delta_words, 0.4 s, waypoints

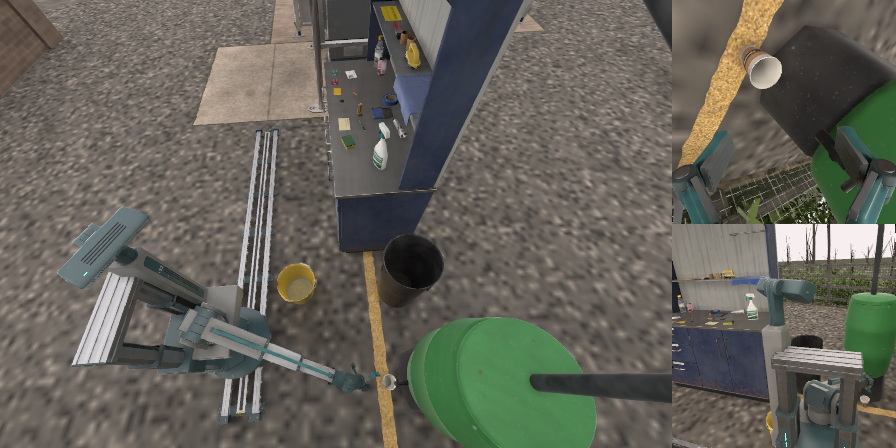R 174 1730 -33, 62 78 2, 62 -51 60, 96. Base. Camera 2069, -2 86 51, 100 2 0

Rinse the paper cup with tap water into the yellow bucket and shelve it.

R right 29 up 102 away 6 tipaway 18 cw 23 tipleft 3 B500500500
